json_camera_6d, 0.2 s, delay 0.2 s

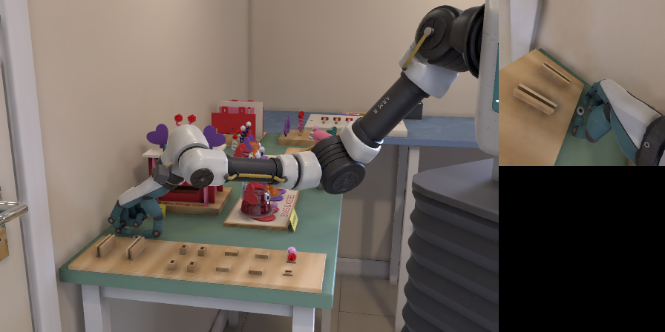R -229 147 1095, -3 96 27, -98 -8 18, 16, tips 17 26 106, 17 69 108, 6 43 74, -10 40 66, -21 39 60. Base. Camera 434, 0 -96 -27
{"arm": {"position": [-0.229, 0.147, 1.095], "rotation": [-0.195, 0.258, -0.946, -0.980, -0.079, 0.181], "gripper": 0.016, "thumb": [0.017, 0.026, 0.106], "index": [0.017, 0.069, 0.108], "middle": [0.006, 0.043, 0.074], "ring": [-0.010, 0.040, 0.066], "little": [-0.021, 0.039, 0.060]}, "base": [0.000, 0.000, 0.000]}

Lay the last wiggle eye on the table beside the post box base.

{"arm": {"position": [-0.229, 0.153, 1.097], "rotation": [-0.195, 0.261, -0.946, -0.981, -0.071, 0.183], "gripper": 0.007, "thumb": [0.018, 0.032, 0.106], "index": [0.018, 0.064, 0.108], "middle": [0.007, 0.044, 0.074], "ring": [-0.010, 0.040, 0.066], "little": [-0.021, 0.040, 0.060]}, "base": [0.000, 0.000, 0.000]}
